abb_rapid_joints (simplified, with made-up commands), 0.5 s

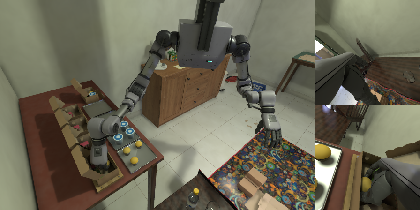R joints 31 24 60 29 -71 -28, 570 -479 838, -22 -10 -97, 94 23 -24, 23, tips 15 19 124, 23 72 125, 5 43 70, -11 40 63, -27 38 57. L joints -16 28 133 13 -67 20, 420 340 956, 18 0 -98, -98 0 -18, 96, tips 15 12 123, 26 -105 124, 5 -106 125, -16 -106 122, -40 -102 103. Torso joints 503. Base. Camera 1041 -210 1583, -81 -3 -59, -6 100 5
T_ROB_R: MoveAbsJ [31.3,24.0,59.8,28.7,-71.4,-27.8], v10, fine, tool0;
T_ROB_R: g_MoveTo 23.4;
T_ROB_R: Set_thumb [14.9,19.4,124.0];
T_ROB_R: Set_index [22.7,72.0,125.4];
T_ROB_R: Set_middle [5.0,43.5,70.4];
T_ROB_R: Set_ring [-11.4,40.2,63.0];
T_ROB_R: Set_little [-27.1,37.6,56.7];
T_ROB_L: MoveAbsJ [-16.3,27.6,132.7,12.8,-67.1,20.1], v10, fine, tool0;
T_ROB_L: g_MoveTo 96.0;
T_ROB_L: Set_thumb [15.0,12.0,123.1];
T_ROB_L: Set_index [25.9,-105.4,124.4];
T_ROB_L: Set_middle [5.0,-106.2,125.3];
T_ROB_L: Set_ring [-16.1,-106.3,121.7];
T_ROB_L: Set_little [-39.7,-102.0,103.2];
Set_torso [502.9];
Set_base [0.0,0.0,0.0];

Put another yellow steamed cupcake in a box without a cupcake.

T_ROB_R: MoveAbsJ [31.3,24.0,60.0,28.7,-71.5,-27.8], v10, fine, tool0;
T_ROB_R: g_MoveTo 27.9;
T_ROB_R: Set_thumb [14.8,15.7,124.0];
T_ROB_R: Set_index [22.8,74.8,125.4];
T_ROB_R: Set_middle [5.0,43.4,70.9];
T_ROB_R: Set_ring [-11.4,40.2,64.0];
T_ROB_R: Set_little [-27.0,37.6,57.3];
